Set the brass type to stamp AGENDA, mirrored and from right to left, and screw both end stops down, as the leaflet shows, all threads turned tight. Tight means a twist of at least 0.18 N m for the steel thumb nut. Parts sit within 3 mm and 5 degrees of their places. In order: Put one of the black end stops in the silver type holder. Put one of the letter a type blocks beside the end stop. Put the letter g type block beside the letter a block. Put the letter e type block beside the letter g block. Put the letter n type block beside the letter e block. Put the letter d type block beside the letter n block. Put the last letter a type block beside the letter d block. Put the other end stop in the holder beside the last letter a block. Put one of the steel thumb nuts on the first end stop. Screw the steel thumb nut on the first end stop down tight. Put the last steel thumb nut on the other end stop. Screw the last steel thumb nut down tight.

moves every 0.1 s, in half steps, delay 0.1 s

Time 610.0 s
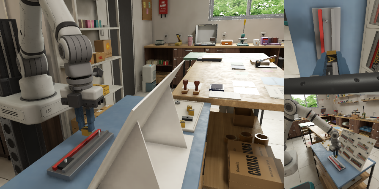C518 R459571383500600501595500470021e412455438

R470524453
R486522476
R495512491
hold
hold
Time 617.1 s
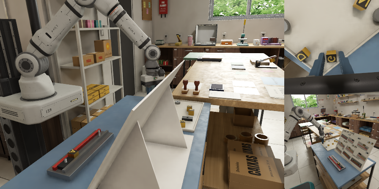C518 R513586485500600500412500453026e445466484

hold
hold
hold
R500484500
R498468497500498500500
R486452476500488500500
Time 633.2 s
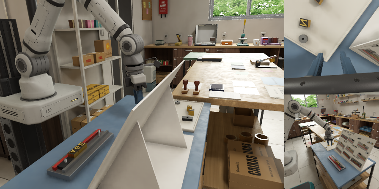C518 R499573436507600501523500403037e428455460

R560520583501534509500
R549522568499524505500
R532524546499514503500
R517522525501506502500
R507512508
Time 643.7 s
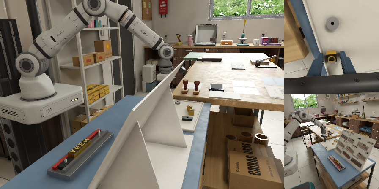C518 R529586490500600500447500415037e453475487

hold
hold
R500500500
hold
hold
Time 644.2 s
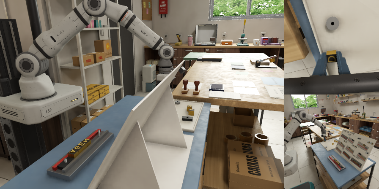C518 R529586490500600500447500415021e454475487

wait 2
R500488500
R498472497
R487452482499494498500
R472442461500484500500
R453448432500472500500
R437462409500462500500
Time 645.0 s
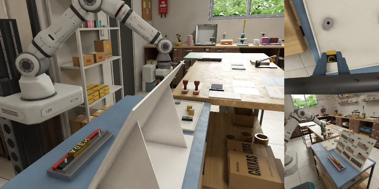C518 R526578486500600500452500412021e449469485

R430474400500456500500
R429480398498450501500
R430486400498446501500
R430488400498444501500
R431490399498442501500
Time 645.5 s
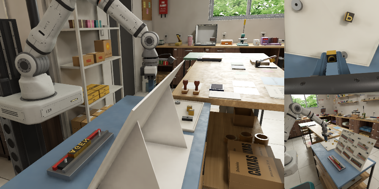C518 R508571461501600500492500400021e435457473

R430492400498440501500
R430496400500438500500
R430498400500438500500
R431500399498440501500
R431502399498442501500
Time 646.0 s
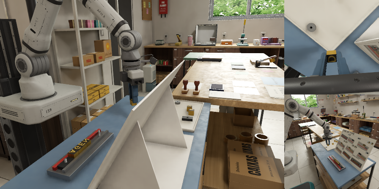C518 R490569434501600501546500411021e424452462

R430502400498444501500
R429504398498446501500
R429508398498448501500
R429514398498454501500
R436518408498464501500
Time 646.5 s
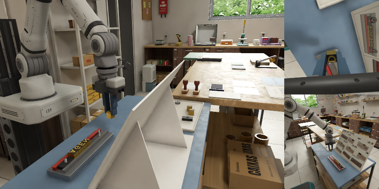C518 R471571408500600501583500445021e416451450

R446520425498472501500
R466520450498482501500
R481518472
R493512488
hold
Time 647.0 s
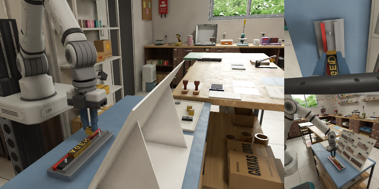C518 R459576391500600500593500464021e413454440

hold
hold
hold
R500504500
R499510503
R499518503
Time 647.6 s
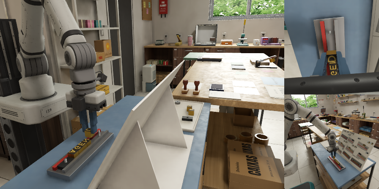C518 R459577390500600500593500464021e414455440

R500522500
R499524498
R499520498
R499514498500498500500
R498508497
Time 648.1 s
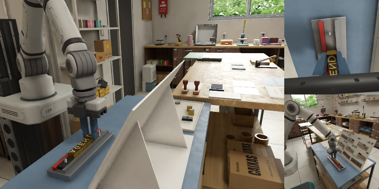C518 R459582390500600500593500464021e416457438

R498504497
hold
hold
R500502500500500500513
hold
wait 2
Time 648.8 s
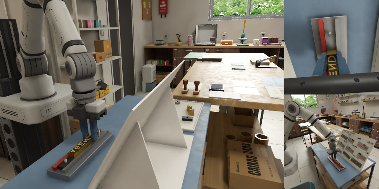C518 R459583390500600500594500465023e416458437

hold
hold
hold
hold
R500486500
R502472503500500500503
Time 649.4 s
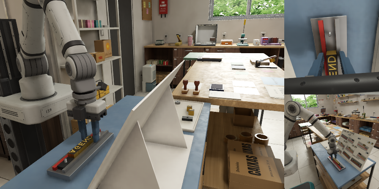C518 R459583390500600500594500465034e416458437

R515454521
R534444542
R557452569
R574468586
R585482594
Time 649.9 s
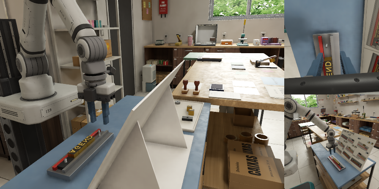C518 R467572401500600499594500465037e415453445

R590488593
R594494589502498499500
R599498586
R604500578
R608500573
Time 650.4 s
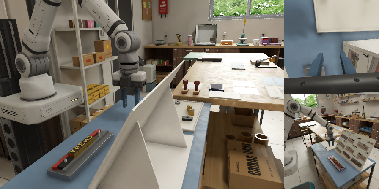C518 R492570424500600500594500466037e425454456

R612500564
R615502558
R619504548502498499500
R620506543
R622512535
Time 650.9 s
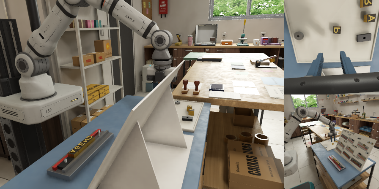C518 R520570438500600500594500466037e443467462

R621518529499500498500
R607528520
R587536514
R552536506
R524532502
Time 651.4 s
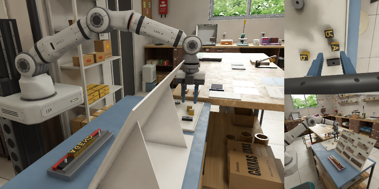C518 R551576446500600500594500466037e462492464

R506516499
hold
hold
R500500500
R500502500
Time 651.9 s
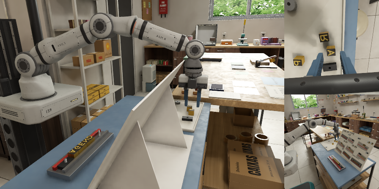C518 R552579446500600500594500466037e465498464

R499510503
R499518505500502500500
R499524505
R499526503500502500500
R500520500
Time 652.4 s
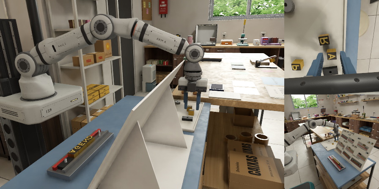C518 R552584446500600500594500465037e465499465

R500510500
R500504500
hold
R500500500500500500463
hold
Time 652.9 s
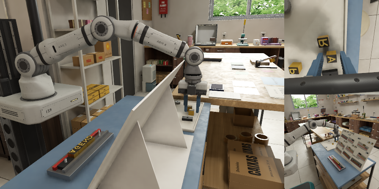C518 R552586446500600500594500465037e466500464

R498500501
hold
hold
R500500500
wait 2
R500488500
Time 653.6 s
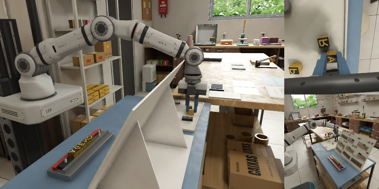C518 R552586446500600500594500465021e466500464

R497470499
R486444496
R467426491
R433430484
R401444477
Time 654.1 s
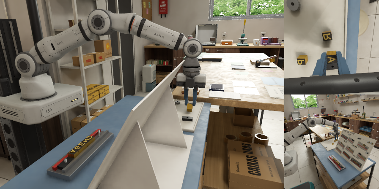C518 R549576446501600500594499465021e462492464

R382462469
R378474465
R377486461
R377490456
R378494451
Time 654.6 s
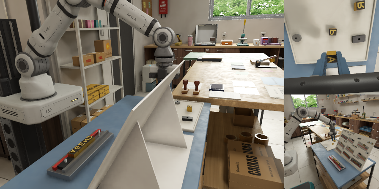C518 R520567438501600500594499465021e441465462

R381496447
R386498440
R389500433
R394502426
R401502419
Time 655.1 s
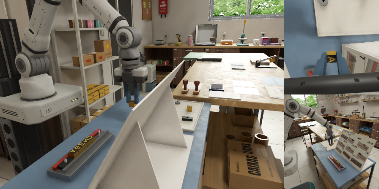C518 R488567423501600500594499465021e423452457

R406506411
R414514409
R430528416
R448538431
R469540455
